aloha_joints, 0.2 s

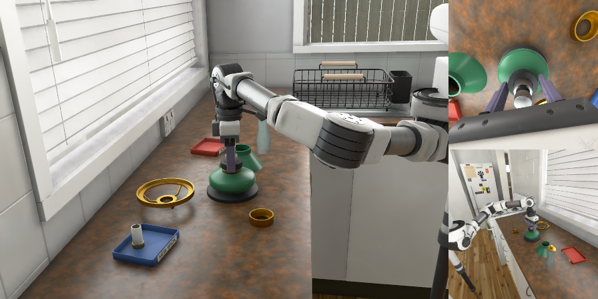R joints -51 102 78 100 76 99 -58, 737 -3 85, 0 0 -100, -13 99 0, 62. Torso joints 581. Base. Camera 573 1006 513, 16 -92 -36, -99 -16 -4
[-0.890, 1.776, 1.363, 1.742, 1.330, 1.734, -1.020, 0.57, 0.581, 0.000, 0.000, 0.000]

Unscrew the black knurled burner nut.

[-0.890, 1.778, 1.367, 1.740, 1.328, 1.731, -0.521, 0.57, 0.581, 0.000, 0.000, 0.000]
